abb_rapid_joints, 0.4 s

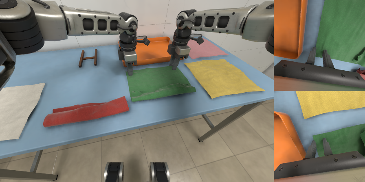R joints 102 21 -117 55 -67 78 -73, 585 -190 13, -1 0 -100, -98 -21 1, 23. L joints 101 7 -112 62 -70 78 -27, 538 35 13, 0 0 -100, -98 -22 0, 23. Torso joints 252. Base. Head 0 49. Camera 117 0 343, 66 0 -75, 0 -100 0
T_ROB_R: MoveAbsJ [101.7,20.9,-117.5,55.2,-67.4,78.3,-72.9], vmax, fine, tool0;
T_ROB_R: g_MoveTo 22.9;
T_ROB_L: MoveAbsJ [101.1,7.0,-112.0,61.6,-70.1,77.8,-27.2], vmax, fine, tool0;
T_ROB_L: g_MoveTo 22.5;
Set_torso [252.4];
Set_base [0.0,0.0,0.0];
Set_head [0.0,48.7];

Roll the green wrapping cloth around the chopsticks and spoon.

T_ROB_R: MoveAbsJ [101.9,21.8,-117.8,57.3,-67.7,77.7,-71.9], vmax, fine, tool0;
T_ROB_R: g_MoveTo 14.1;
T_ROB_L: MoveAbsJ [101.2,7.1,-112.2,62.7,-70.2,77.6,-26.2], vmax, fine, tool0;
T_ROB_L: g_MoveTo 11.0;
Set_head [-0.1,48.7];
